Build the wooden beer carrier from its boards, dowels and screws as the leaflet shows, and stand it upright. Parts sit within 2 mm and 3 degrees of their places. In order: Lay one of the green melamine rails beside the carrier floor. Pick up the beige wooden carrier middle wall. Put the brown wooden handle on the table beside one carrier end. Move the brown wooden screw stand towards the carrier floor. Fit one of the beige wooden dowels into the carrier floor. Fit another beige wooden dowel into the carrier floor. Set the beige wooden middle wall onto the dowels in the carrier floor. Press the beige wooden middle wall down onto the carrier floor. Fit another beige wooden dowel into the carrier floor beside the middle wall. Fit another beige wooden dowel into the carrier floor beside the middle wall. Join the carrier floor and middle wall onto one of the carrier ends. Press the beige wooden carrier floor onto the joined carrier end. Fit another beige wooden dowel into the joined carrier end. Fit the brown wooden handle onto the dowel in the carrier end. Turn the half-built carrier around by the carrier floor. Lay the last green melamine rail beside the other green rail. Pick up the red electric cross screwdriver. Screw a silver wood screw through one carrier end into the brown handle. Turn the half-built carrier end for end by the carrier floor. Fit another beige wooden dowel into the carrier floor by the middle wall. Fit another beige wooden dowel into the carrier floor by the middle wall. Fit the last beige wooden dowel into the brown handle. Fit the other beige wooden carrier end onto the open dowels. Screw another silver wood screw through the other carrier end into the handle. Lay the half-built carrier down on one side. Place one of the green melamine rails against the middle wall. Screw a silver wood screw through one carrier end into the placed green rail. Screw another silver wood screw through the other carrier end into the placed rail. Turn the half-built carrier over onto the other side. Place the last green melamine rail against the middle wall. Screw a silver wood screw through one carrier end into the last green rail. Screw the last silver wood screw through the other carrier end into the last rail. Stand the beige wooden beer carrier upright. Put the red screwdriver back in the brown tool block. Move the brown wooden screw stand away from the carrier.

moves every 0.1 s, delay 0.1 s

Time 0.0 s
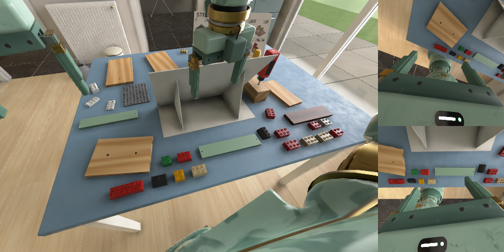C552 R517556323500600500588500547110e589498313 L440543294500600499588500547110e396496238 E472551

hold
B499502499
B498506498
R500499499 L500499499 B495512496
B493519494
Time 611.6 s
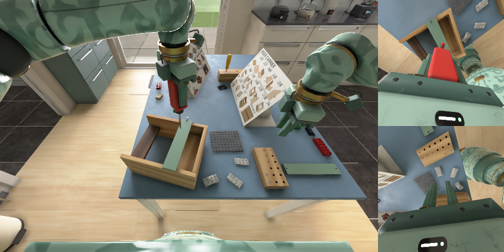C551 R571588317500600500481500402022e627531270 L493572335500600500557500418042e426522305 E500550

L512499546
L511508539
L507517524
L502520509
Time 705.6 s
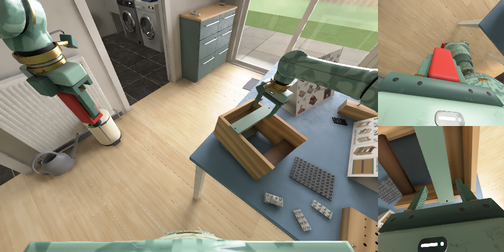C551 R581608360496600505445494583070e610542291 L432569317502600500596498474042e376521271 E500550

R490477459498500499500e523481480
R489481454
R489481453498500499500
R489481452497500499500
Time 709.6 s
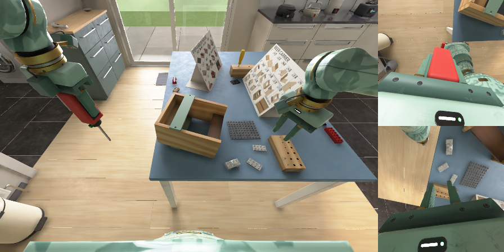C551 R576595317500600500451500587022e629532268 L432569317502600500596498474042e376521271 E500550

R537537499500514500500
R537537499501514500500
R537537499501515500500
R538537499500515500500
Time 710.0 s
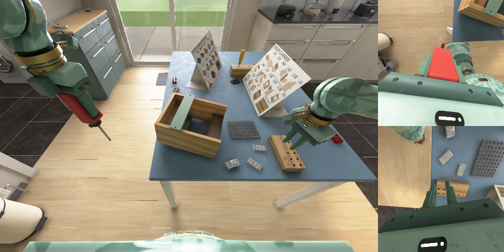C551 R591610317500600500470500595022e633539260 L432569317502600500596498474042e376521271 E500550

R538537499500515500500
R536538500501514500500
R532539500501513500500
R526539500500510500500
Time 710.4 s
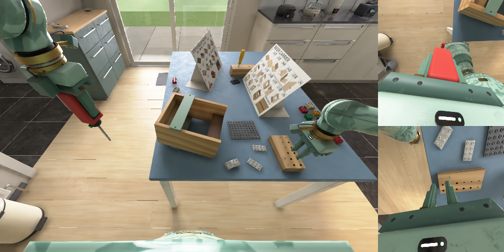C551 R608629317499600500493500600022e635544256 L432569317502600500596498474042e376521271 E500550

R515535500500506500500
R505528499e496506509
R500515499
hold
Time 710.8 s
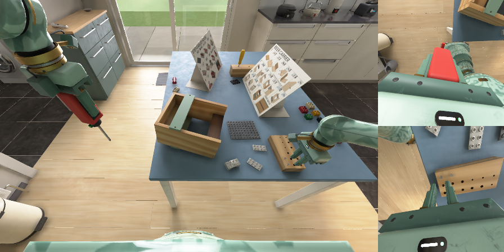C551 R612641316499600499499501600022e633547258 L432569317502600500596498474042e376521271 E500550

R499500500
hold
R499501500
R497509500500500499500
R494518500
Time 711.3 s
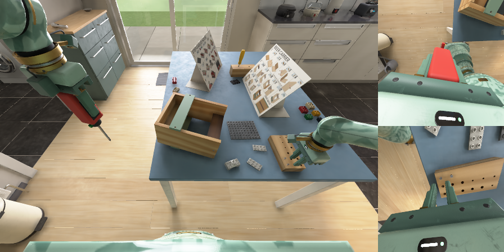C551 R612641317499600500499500600022e633548259 L432569317502600500596498474042e376521271 E500550

R495520500
R498517500
R500510500
hold
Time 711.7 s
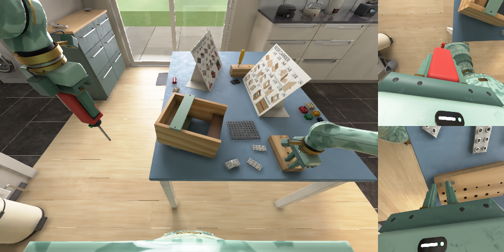C551 R610649317500600500499500600022e631551263 L432569317502600500596498474042e376521271 E500550

hold
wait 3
R501500499
hold
hold
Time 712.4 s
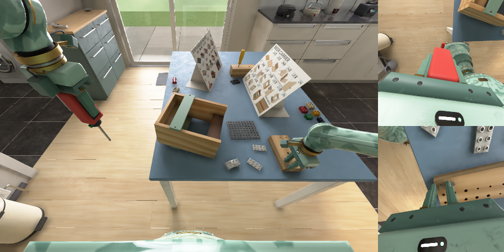C551 R610650317500600500499500600022e631551263 L432569317502600500596498474042e376521271 E500550

hold
R500499499500501500478
hold
hold
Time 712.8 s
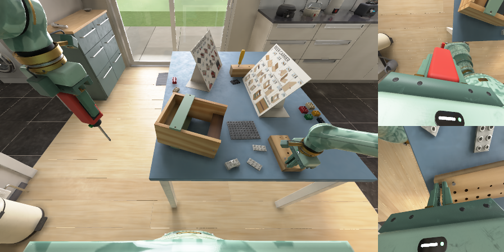C551 R610650317500600500500500600006e631551262 L432569317502600500596498474042e376521271 E500550

hold
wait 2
R500488500
R499475500
R498465500500499500500
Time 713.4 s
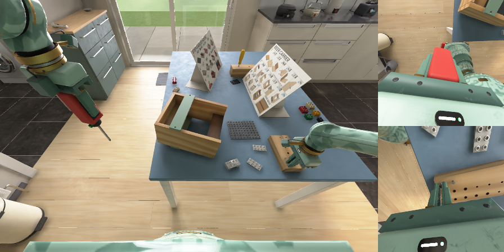C551 R610645317500600500500500600006e632549260 L432569317502600500596498474042e376521271 E500550

R495461500
R489456502499498500500
R481453504499496500500
R472455506499493500500
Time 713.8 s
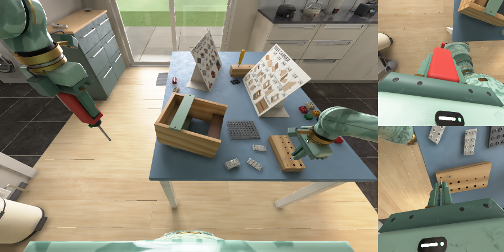C551 R607629318500600500497500600006e634545257 L432569317502600500596498474042e376521271 E500550

R464462507499492500500e494486516
R456473510500490500500e490489524
R451483511500489500500e485493531
R447489511499488500500
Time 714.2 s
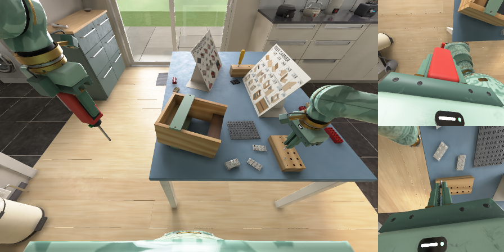C551 R588615322501600500482500598006e630540266 L432569317502600500596498474042e376521271 E500550

R447490511500488501500
R447491511500488501500
R447492511500488501500
R447491511500488501500
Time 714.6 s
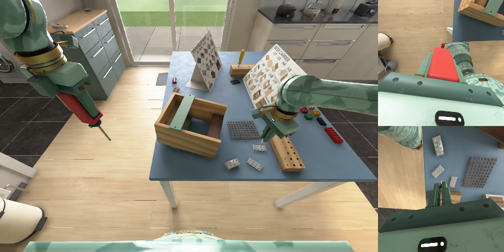C551 R569611326500600499467501594006e623538278 L432569317502600500596498474042e376521271 E500550

R448491511501488500500
R448491511501488500500
R447491511500489501500
R447491511500489501500e459494526
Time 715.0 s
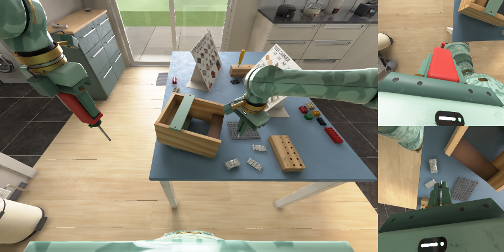C551 R544607331500600499449501586006e604537295 L432569317502600500596498474042e376521271 E500550

R448492511501488500500
R448491511501488500500
R448491511500488501500
R448491511500488501500
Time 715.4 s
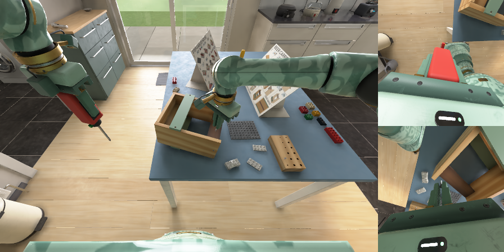C551 R521604336500600499435501576006e585535304 L432569317502600500596498474042e376521271 E500550

R449492511501488501500
R447492511501488501500
R448492511501488500500
R450496511501489500500
